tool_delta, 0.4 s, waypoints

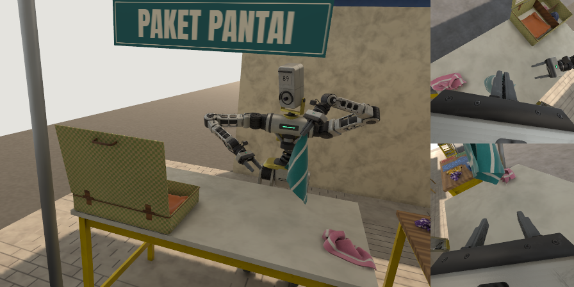R 269 607 1613, 62 47 -63, -71 -1 -71, 63. L 457 344 1446, -57 79 -23, -37 0 93, 3. Base. Camera 808, 2 28 96, 100 -6 0

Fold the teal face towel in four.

R504503503496507503497 L507494503510500487502 B500500500
